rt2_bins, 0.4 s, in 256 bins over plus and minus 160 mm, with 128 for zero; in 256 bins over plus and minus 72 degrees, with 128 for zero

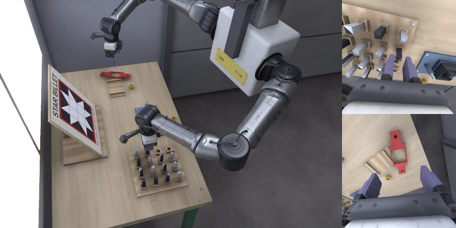R 465 -452 139, 0 0 -100, -60 -80 0, 94. L 548 91 87, 0 0 -100, -25 -97 0, 23. Camera 862 683 1034, -38 -55 -75, -86 51 7

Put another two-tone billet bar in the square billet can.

0 128 128 128 128 128 128 0 128 128 116 129 128 128 230
